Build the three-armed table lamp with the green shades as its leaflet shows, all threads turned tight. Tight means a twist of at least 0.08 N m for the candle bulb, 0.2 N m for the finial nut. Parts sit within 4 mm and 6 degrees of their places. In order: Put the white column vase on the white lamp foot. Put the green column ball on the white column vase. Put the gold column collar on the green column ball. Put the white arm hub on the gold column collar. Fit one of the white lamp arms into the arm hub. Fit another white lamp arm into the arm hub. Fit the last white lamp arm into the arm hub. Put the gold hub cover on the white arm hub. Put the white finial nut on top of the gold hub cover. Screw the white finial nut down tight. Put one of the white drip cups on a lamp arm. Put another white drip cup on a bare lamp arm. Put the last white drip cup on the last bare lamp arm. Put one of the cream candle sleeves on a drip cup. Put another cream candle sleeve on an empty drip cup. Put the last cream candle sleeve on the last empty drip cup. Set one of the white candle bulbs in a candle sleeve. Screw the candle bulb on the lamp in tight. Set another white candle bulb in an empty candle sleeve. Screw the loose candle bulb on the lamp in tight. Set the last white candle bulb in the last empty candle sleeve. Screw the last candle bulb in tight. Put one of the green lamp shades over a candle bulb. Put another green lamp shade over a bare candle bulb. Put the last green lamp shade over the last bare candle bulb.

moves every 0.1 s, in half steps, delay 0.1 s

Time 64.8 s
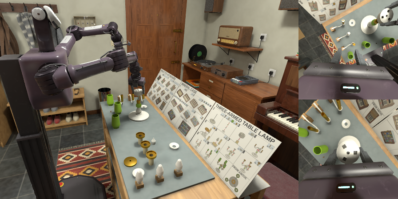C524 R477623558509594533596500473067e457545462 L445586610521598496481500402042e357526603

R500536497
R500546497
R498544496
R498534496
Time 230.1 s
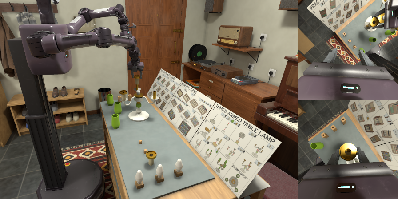C524 R473604588506594535598501482054e433524499 L454556638519598492461500408070e366495649

R497548498
R500546497e495522516
R497536498e496510515
R495524496500500500514e496512512
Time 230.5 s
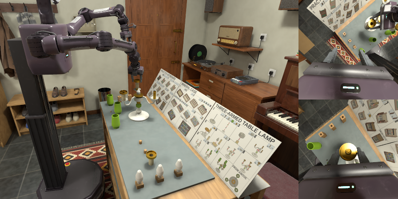C524 R473614588505594534598501482054e433528501 L454556638519598492460500408070e366495649

Re498510509
R498502496
hold
R497502498
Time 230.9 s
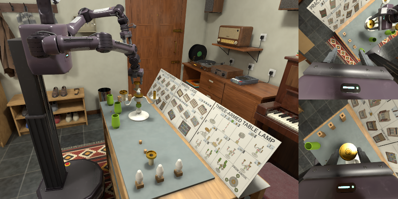C524 R473616588505594534598501482068e433529501 L454556638519598492460500408070e366495649

hold
hold
hold
R496480489
R494460478
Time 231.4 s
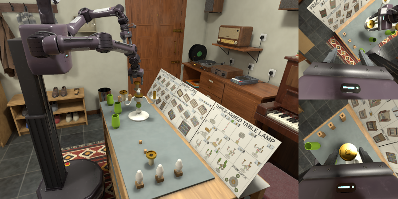C524 R473615588505594534598501482068e433528500 L454556638519598492461500408070e366495649

R496450459
R498452438500502500500
R502460416497510500500e511466427
R505470400496516502500e507470419
